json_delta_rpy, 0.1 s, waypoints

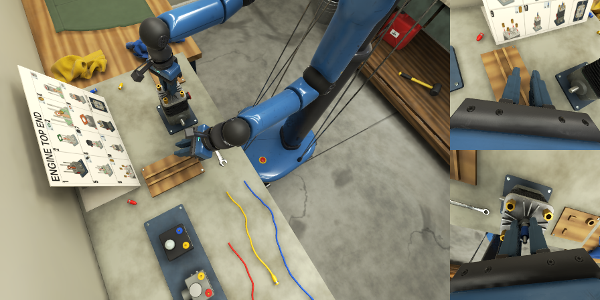R 539 145 171, 0 0 -100, 76 -65 0, 19. L 512 354 128, 76 -10 -64, -14 -99 0, 20. Base. Camera 418 678 853, -6 -39 -92, -100 8 3

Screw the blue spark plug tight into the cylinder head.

{"right": {"position": {"x": 0.0, "y": 0.9, "z": 0.5}, "rotation": {"roll": 0.0, "pitch": 0.0, "yaw": -0.8}, "grip": 0.31}, "left": {"position": {"x": 0.0, "y": 0.3, "z": -0.2}, "rotation": {"roll": -0.1, "pitch": -0.1, "yaw": 0.0}}, "base": {"forward": -0.1, "left": 0.5, "turn_left": 0.0}}
